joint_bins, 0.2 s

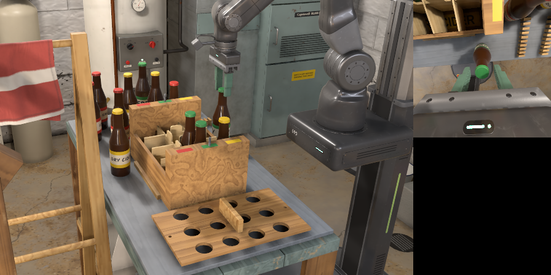R joints 16 23 109 0 48 -16, 383 -163 203, 0 0 -100, 0 -100 0, 48. Torso joints 528. Base. Camera 1050 1099 741, -39 -81 -44, -90 43 3

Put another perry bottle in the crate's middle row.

128 134 131 128 119 128 111 128 128 128 128
